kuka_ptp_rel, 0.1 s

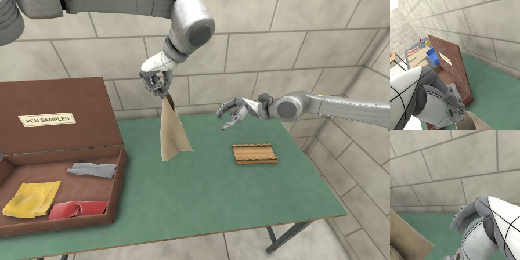R joints 57 76 -68 105 -84 19 -131, 613 -171 1093, 0 74 -67, 100 1 0, 49, tips 13 18 134, 25 84 135, 7 83 135, -11 43 71. L joints 114 32 -94 79 -89 105 -39, 621 36 1223, 13 -3 -99, -25 -97 0, 0, tips 17 -43 135, 26 -54 136, 5 -48 134, -11 -46 60. Torso joints 807. Base. Camera 135 -11 1511, 72 -9 -69, -12 -99 0

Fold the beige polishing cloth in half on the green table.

L: PTP_REL {A1 0.01, A2 0.03, A3 0.02, A4 0.07, A5 0.01, A6 0.02, A7 0.03}
